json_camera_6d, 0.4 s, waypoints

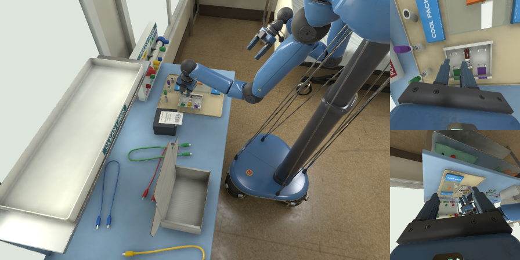R 315 -418 1286, -56 63 53, 35 76 -54, 78. L -52 -206 1314, -10 38 92, 86 50 -11, 27. Base. Camera 1860, 1 -58 -81
{"right": {"position": [0.315, -0.418, 1.286], "rotation": [0.751, 0.119, 0.649, 0.348, 0.764, -0.543], "gripper": 0.078}, "left": {"position": [-0.052, -0.206, 1.314], "rotation": [0.498, -0.784, 0.371, 0.862, 0.495, -0.111], "gripper": 0.027}, "base": [0.000, 0.000, 0.000]}

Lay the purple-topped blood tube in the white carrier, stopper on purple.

{"right": {"position": [0.315, -0.418, 1.286], "rotation": [0.751, 0.119, 0.650, 0.349, 0.764, -0.543], "gripper": 0.078}, "left": {"position": [-0.065, -0.226, 1.322], "rotation": [0.615, -0.563, 0.552, 0.747, 0.640, -0.181], "gripper": 0.027}, "base": [0.000, 0.000, 0.000]}
